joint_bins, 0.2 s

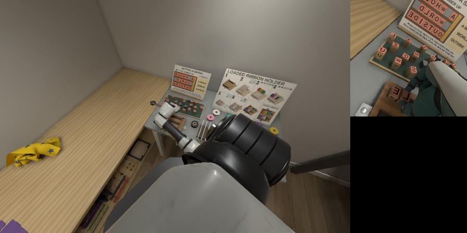R joints 2 10 92 -23 -74 75, 429 -379 43, 13 5 -99, 36 -93 0, 6, tips 15 31 124, 16 61 125, 7 45 63, -10 43 56, -22 42 51. Torso joints 446. Base. Head -44 55. Camera 42 -54 737, 41 -40 -82, -70 -71 0

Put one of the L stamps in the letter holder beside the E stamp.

129 127 125 126 130 128 0 129 128 128 128 128 128 128 128 128 128 128 128 128 128 128 128 128 128 128 128 128
